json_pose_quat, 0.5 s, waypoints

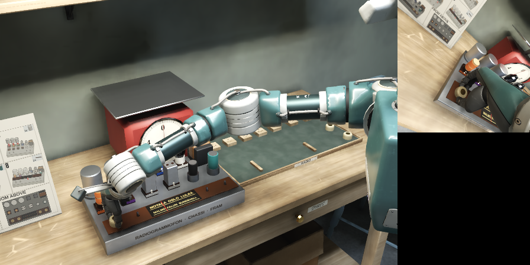R 685 31 79, -2 1 -100, 71 -70 -2, 22, tips 16 29 124, 24 66 125, 5 65 125, -10 43 56, -22 42 51. Base. Camera 234 736 779, 26 -83 -49, -96 -28 -3
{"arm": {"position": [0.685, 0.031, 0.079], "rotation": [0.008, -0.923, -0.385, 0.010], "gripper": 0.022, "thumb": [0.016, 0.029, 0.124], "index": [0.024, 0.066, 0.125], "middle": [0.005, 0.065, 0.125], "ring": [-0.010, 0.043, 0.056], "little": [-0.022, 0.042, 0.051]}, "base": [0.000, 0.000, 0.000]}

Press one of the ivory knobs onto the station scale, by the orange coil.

{"arm": {"position": [0.685, 0.030, 0.076], "gripper": 0.024, "thumb": [0.016, 0.028, 0.124], "index": [0.024, 0.067, 0.125], "middle": [0.005, 0.066, 0.125]}}
